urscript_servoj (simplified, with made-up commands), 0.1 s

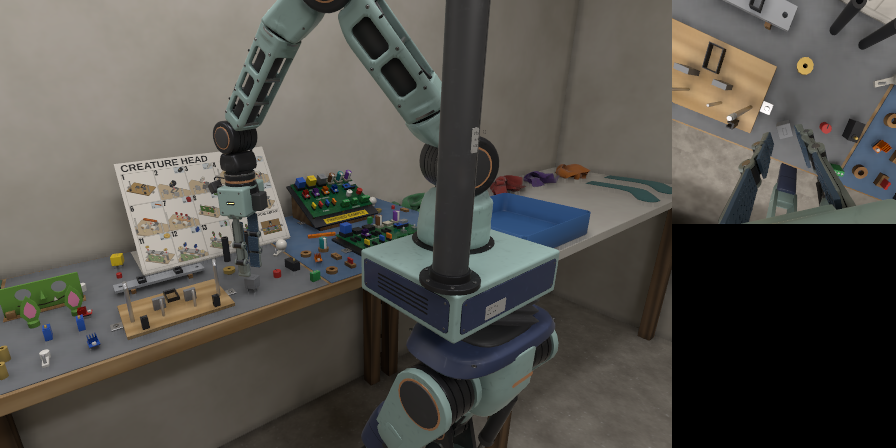R joints -66 31 -32 115 25 40 -20, 365 275 72, 0 -1 -100, 62 -79 0, 40. Torso joints 394. Base. Camera -444 580 448, 79 -53 -33, -56 -82 -3
servoj([-1.1539, 0.5462, -0.5616, 2.0153, 0.4354, 0.7018, -0.3494])
rq_move(182)
set_torso([0.394])
set_base([0.000, 0.000, 0.0000])

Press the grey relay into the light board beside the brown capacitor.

servoj([-1.1465, 0.5534, -0.5551, 2.0180, 0.4417, 0.6920, -0.3561])
set_base([0.000, 0.000, -0.0001])
